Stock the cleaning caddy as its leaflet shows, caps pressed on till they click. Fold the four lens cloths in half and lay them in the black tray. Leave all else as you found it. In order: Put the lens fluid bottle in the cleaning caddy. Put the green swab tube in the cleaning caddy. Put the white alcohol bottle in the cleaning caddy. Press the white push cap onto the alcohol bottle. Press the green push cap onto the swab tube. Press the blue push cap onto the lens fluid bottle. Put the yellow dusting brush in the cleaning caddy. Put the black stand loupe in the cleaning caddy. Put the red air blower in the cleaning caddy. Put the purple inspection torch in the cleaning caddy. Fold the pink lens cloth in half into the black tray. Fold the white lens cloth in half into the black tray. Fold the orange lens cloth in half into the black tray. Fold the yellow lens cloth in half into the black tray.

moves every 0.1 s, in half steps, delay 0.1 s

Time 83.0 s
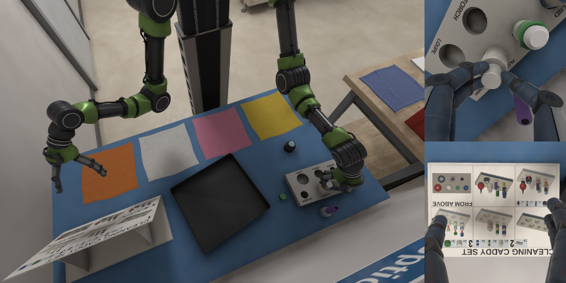C562 R381671305521583449590505544126t500425646i512574647m488574647e435670395 L613706308494600502578506438013t500513643i512484645m488483646e576652400

L500530506
L500530506
L500530506
hold
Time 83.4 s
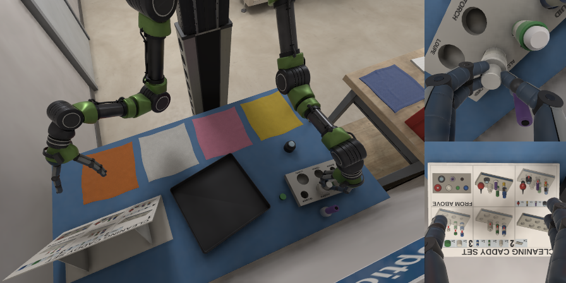C562 R381671305521583449590505544126t500425646i512574647m488574647e435670395 L613707308494600502578506438013t500513643i512484645m488482646e576652400

hold
L498524506t500477489i500519493m500523491
L498520506t500479490i500518493m500522492
L498516506t500480491i500517494m500521492
L498514506t500481491
L498510506t500482492i500516495m500520493
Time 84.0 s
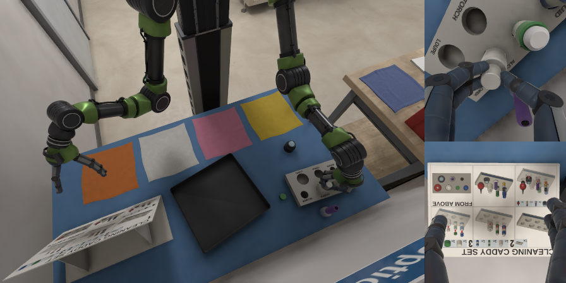C562 R381671305521583449590505544126t500425646i512574647m488574647e434671395 L613707308494600502578506438013t500513643i512484645m488482646e576652400

L498506504m500519493
L500502504
L500500504t500482492i500516494
L500496504
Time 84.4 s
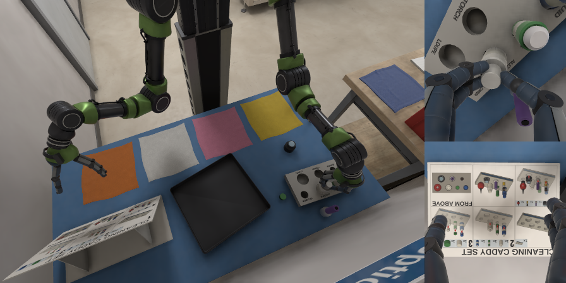C562 R381671304521583449590505544126t500425646i512574647m488574647e434671395 L613706308494600503578507438013t500513643i512484646m488482646e576652400

L500494504
L500490504
L500488502
L500488502
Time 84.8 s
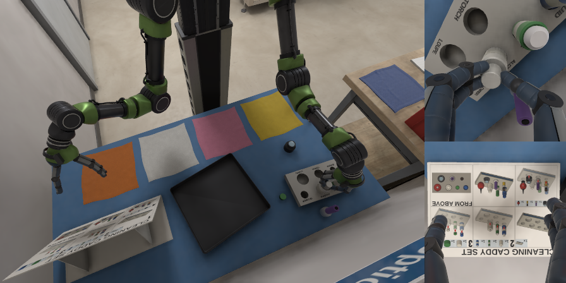C562 R381671304521583449590505544126t500425646i512574647m488574647e434671395 L613706309494600503578507438013t500513643i512484646m488482647e575653400

hold
hold
hold
L502502502
L502506502
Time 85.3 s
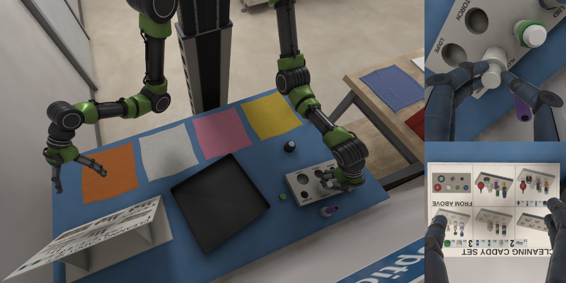C562 R381671304521583449590505544126t500425646i512574647m488574647e434671396 L613705308494600503578507438013t500513643i512484646m488482647e575653400

L502508504
L502508504
hold
L502502502
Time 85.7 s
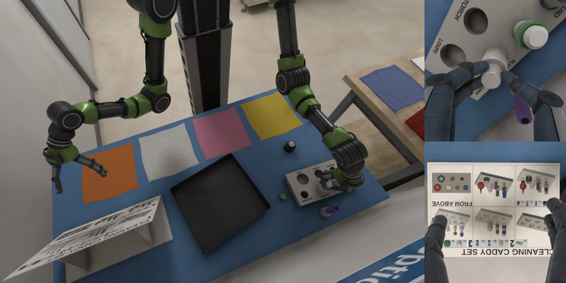C562 R381671304521583449590505544126t500425646i512574647m488574647e434671396 L613706309494600503578507438013t500513643i512484646m488482647e575653400

hold
hold
R502498502
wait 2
Lt500487495i500511496m500514496
Lt500495499i500504499m500505499
Lt500501500i500499500m500499500
Lt500502500i500498500m500498500
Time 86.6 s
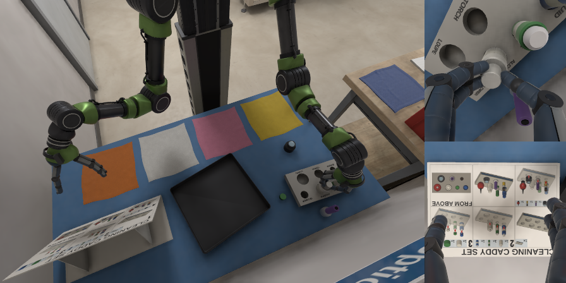C562 R381671304521583449590505544126t500425646i512574647m488574647e434670395 L613706309494600503578507438016t500515644i512483646m488481647e576653400

Lt500503500i500497500m500497500
Lt500504500i500496500m500496500
Lt500511501i500490500m500491499
Lt500510501m500493499
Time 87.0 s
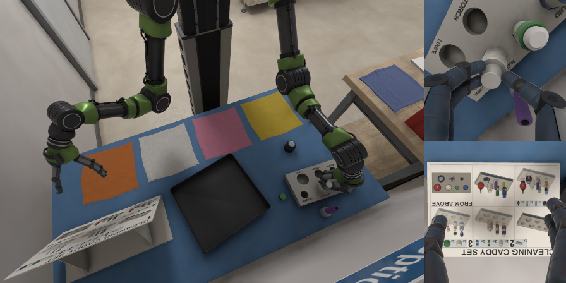C562 R381671304521583449590505544126t500425646i512574647m488574647e434671395 L613706308494600503578507438023t500518644i512479646m488477647e576653400

Lt500508501i500495500m500496500
Lt500504501i500498500m500499500
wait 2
L502492502t500501500
L502482502
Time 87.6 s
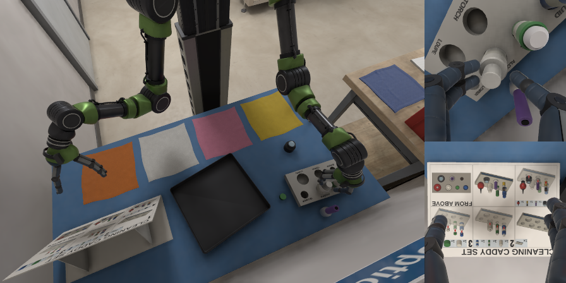C562 R381671304521583449590505544126t500425646i512574647m488574647e434671396 L613706309494600503578507438039t500528646i512472646m488472647e576653400

L502466502
L498454504
L480452500498502500500
L456460496498504498500
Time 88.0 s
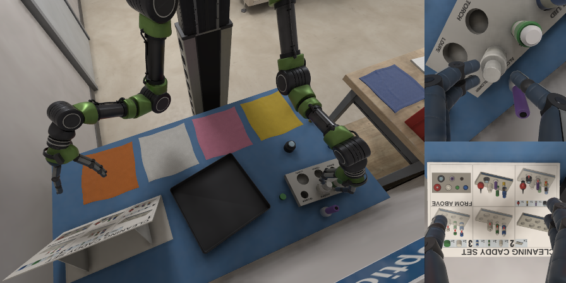C562 R381671304521583449590505544126t500425646i512574647m488574647e434671396 L613701309494600503578507438040t500529645i512472646m488472647e575653400

L430478492498508498500
L414492491498508496500
L406502490498510496500
L405506488498510496500
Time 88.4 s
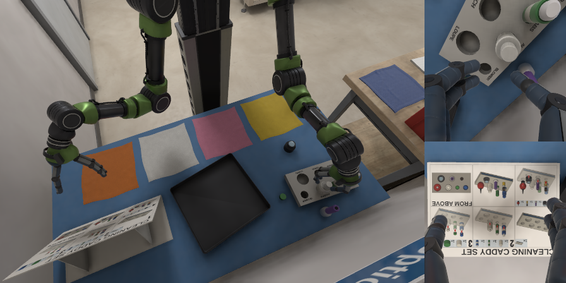C562 R381671304521583449590505544126t500425646i512574647m488574647e434671396 L601697307496600502576504435040t500529645i512472646m488472647e569655401

L405508488498510496500
L405508488498510496500
L412512491496510496500
L422520492496508498500
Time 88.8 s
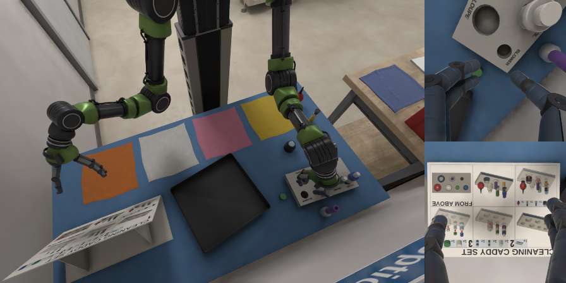C562 R381671304521583449590505544126t500425646i512574647m488574647e434671396 L585699304499600501572502430040t500529645i512472646m488472647e562656401

L440530493498506498500
L456540494
L472546498
L482550499
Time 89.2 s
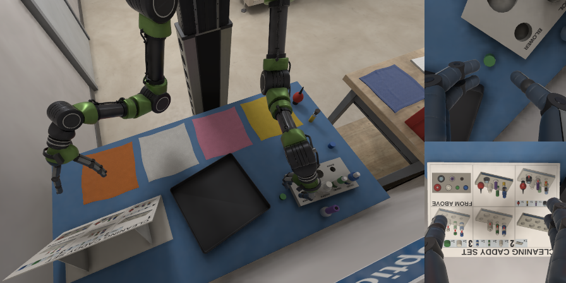C562 R381671304521583449590505544126t500425646i512574647m488574647e435671396 L575704303500600500569500428040t500529645i512472646m488472647e558656402

L488552501
L492554501
L496554502
L498554502
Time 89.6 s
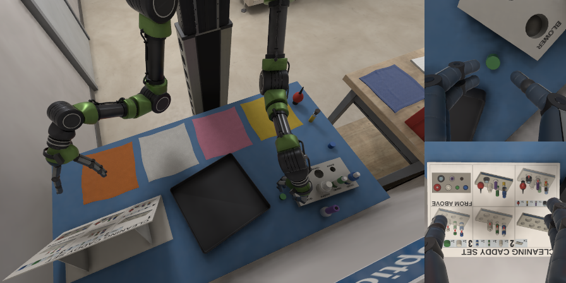C562 R381671304521583449590505544126t500425646i512574647m488574647e435671396 L572713302500600500569500428040t500529645i512472646m488472647e558656402

L498552500
L496550500
L496540500
L498528502
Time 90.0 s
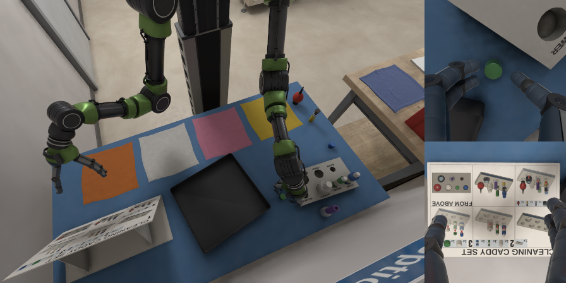C562 R381671304521583449590505544126t500425646i512574647m488574647e435671396 L572723302500600500569500428040t500529645i512472646m488472647e557655400

L500514502
hold
hold
hold
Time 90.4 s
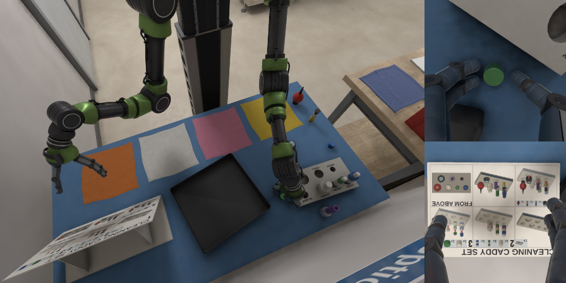C562 R381671304521583449590505544126t500425646i512574647m488574647e435671396 L571726302500600500569500428040t500529645i512472646m488472647e557655400

Lt500496500i500504500m500504500
Lt500495500m500505500
Lt500495500i500504500m500505500
Lt500495500i500504500m500505500
Lt500495500i500504500m500505500
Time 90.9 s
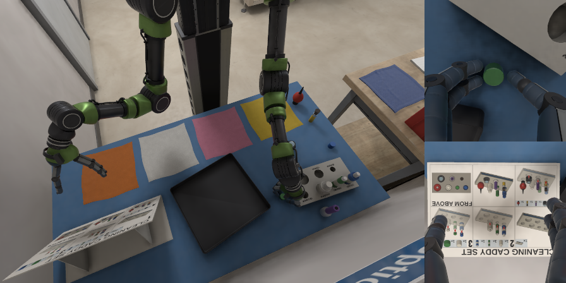C562 R381671304521583449590505544126t500425646i512574647m488574647e435671396 L571726302500600500569500428031t500524645i512476646m488477646e557655400

Lt500495500i500504500m500505500
Lt500495500i500504500m500505500
Lt500495500i500504500m500505500
Lt500501500i500504500m500500499
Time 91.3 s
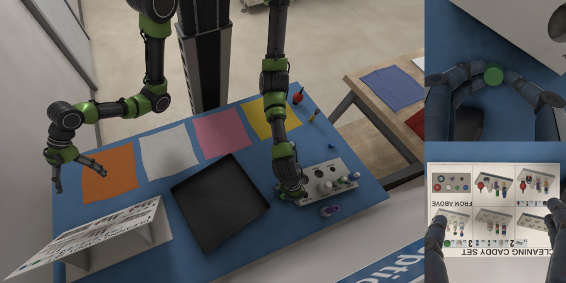C562 R381671304521583449590505544126t500425646i512574647m488574647e435671396 L571726302500600500569500428021t500519646i512480646m488481647e557655400

Lt500498499i500501500m500502499
Lt500493497i500503499m500505498
Lt500490496i500504498m500507498
Lt500491497
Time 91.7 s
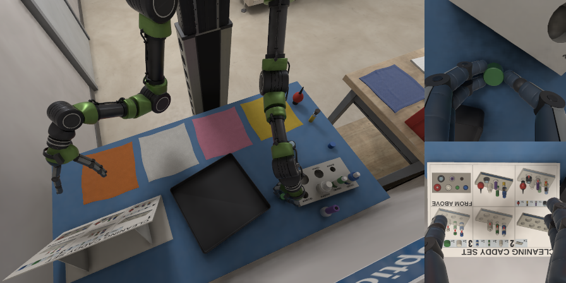C562 R381671304521583449590505544126t500425646i512574647m488574647e435671396 L571726302500600500569500428019t500518645i512481646m488482646e557655400

Lt500493498i500505498
hold
hold
L502492502
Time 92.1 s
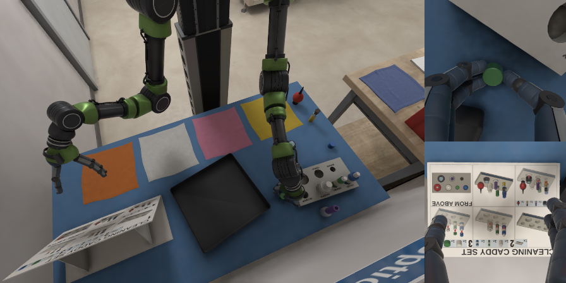C562 R381671304521583449590505544126t500425646i512574647m488574647e434671396 L571726302500600500569500428019t500517645i512481646m488482646e557655400

L502482504
L502468504
L502454504
L504436502
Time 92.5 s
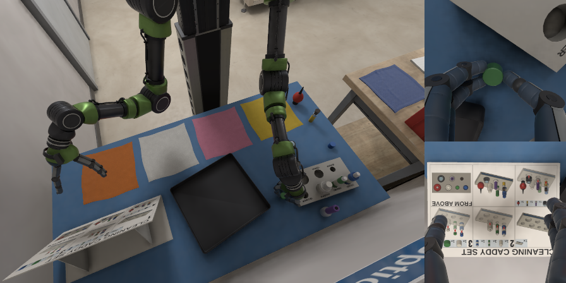C562 R381671304521583449590505544126t500425646i512574647m488574647e434671396 L571721302500600500569500428019t500517645i512481646m488482646e557656401

L504420502
L506410504
L508404505
L517404507
